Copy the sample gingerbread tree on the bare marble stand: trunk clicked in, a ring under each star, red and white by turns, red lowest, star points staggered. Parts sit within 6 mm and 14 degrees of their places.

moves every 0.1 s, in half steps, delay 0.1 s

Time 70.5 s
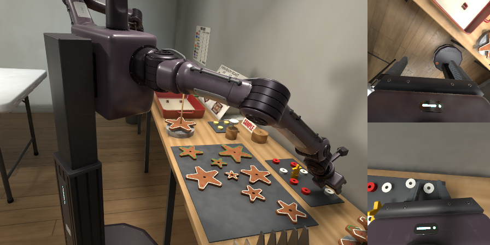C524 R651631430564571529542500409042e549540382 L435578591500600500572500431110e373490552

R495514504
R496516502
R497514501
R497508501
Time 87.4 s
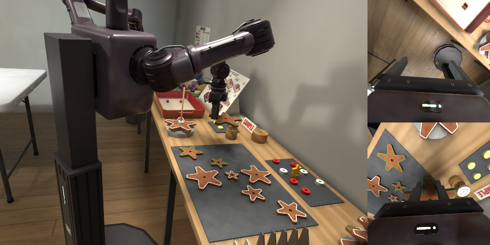C524 R543601511505600499532500595037e552506443 L435578592500600500572500431110e373490552

R458444522500466500500e463450523
R458444522500466500500e466458521
R458446522500464500500e469466520
R460444523500464500500e460458519
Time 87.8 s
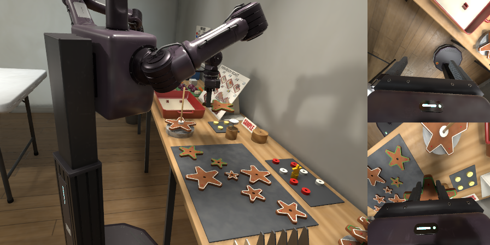C524 R534588517505600500506500600037e545496447 L435578592500600500572500431110e373490552

R460446523500466500500e454454517
R460446523500466500500e458460515
R455452523500470500500
R450464526500478500500
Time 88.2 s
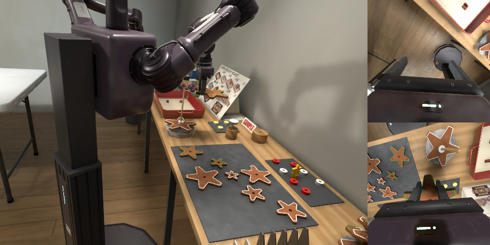C524 R525577523505600501480500598037e536487450 L435578592500600500572500431110e373490552

R449480528500486500500
R448494530
R460508523
R477518513
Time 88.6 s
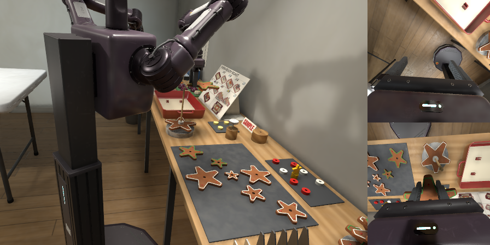C524 R514574530505600501471501596037e530486458 L435578592500600500572500431110e373490552

R491516503
R498506496
hold
hold
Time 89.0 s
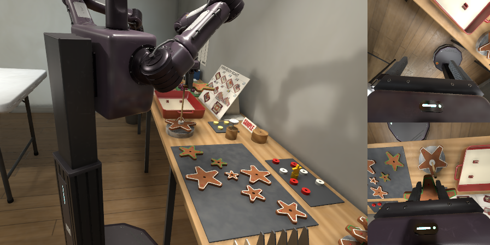C524 R512576531505600501471500596037e530487459 L435578592500600500572500431110e373490552

hold
hold
hold
R502500494
